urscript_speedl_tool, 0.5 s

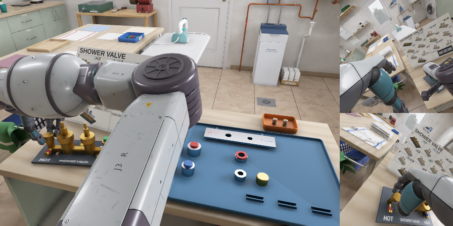R -400 476 662, 1 100 0, 36 0 93, 27, tips 21 34 152, 35 81 155, 8 82 154. L -563 233 647, 0 100 0, -22 0 -98, 119, tips 21 14 152, 30 -130 154, 6 -130 154. Camera 547, 0 51 86, 100 1 0

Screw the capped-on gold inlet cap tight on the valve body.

speedl(in_tool([-0.004, 0.001, 0.001, 0.00, -0.01, -1.71]), a=5) # right
rq_move(190) # right
set_thumb([0.002, 0.000, 0.000]) # right
set_index([-0.002, 0.002, 0.000]) # right
set_middle([0.000, -0.002, 0.000]) # right
speedl(in_tool([0.000, 0.000, 0.000, 0.00, 0.00, 0.00]), a=5) # left
rq_move(0) # left
set_thumb([0.000, 0.000, 0.000]) # left
set_index([0.000, 0.000, 0.000]) # left
set_middle([0.000, 0.000, 0.000]) # left
